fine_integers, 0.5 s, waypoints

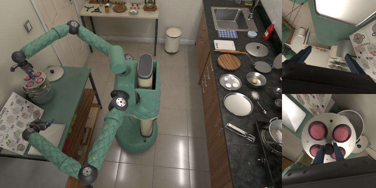R 791 98 1126, 0 0 -100, 81 -58 0, 29. L 636 391 961, 3 -85 -53, 100 4 0, 110. Base. Camera -198 1069 2274, 7 -60 -80, -100 -9 -2
79113,9792,112613,27927,14296,38,2882,63601,39067,96149,15767,16346,-8705,10961,0,0,0

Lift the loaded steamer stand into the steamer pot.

86778,3898,112271,27892,14391,12,0,63580,39057,96143,15772,16346,-8707,10961,3,-1,-4
